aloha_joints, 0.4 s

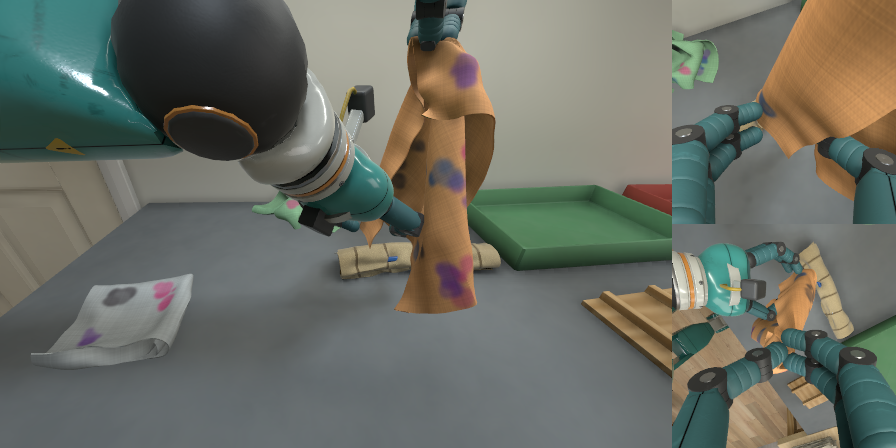R joints 136 43 -119 91 135 -69 76, 456 -73 310, 0 -1 -100, 92 -40 0, 0, tips 0 -6 142, 12 6 145, -12 6 145. L joints 67 36 -71 115 -156 68 -24, 479 -44 129, 63 -39 -67, -53 -85 0, 36, tips 0 27 145, 12 -26 147, -12 -26 147. Torso joints 486. Base. Head 0 30. Camera 199 0 287, 87 0 -50, 0 -100 0
[1.171, 0.624, -1.235, 2.005, -2.717, 1.184, -0.426, 0.28, 0.000, 0.027, 0.145, 0.012, -0.026, 0.147, -0.012, -0.026, 0.147, 2.375, 0.753, -2.075, 1.582, 2.359, -1.201, 1.324, 0.00, 0.000, -0.006, 0.142, 0.012, 0.006, 0.145, -0.012, 0.006, 0.145, 0.486, 0.000, 0.000, 0.000, 0.000, 0.524]

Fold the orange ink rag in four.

[1.171, 0.625, -1.235, 2.005, -2.717, 1.184, -0.425, 0.29, 0.000, 0.027, 0.145, 0.012, -0.026, 0.147, -0.012, -0.026, 0.147, 2.375, 0.752, -2.075, 1.582, 2.359, -1.201, 1.325, 0.00, 0.000, 0.007, 0.135, 0.012, -0.006, 0.139, -0.012, -0.006, 0.139, 0.486, 0.000, 0.000, 0.000, 0.000, 0.524]
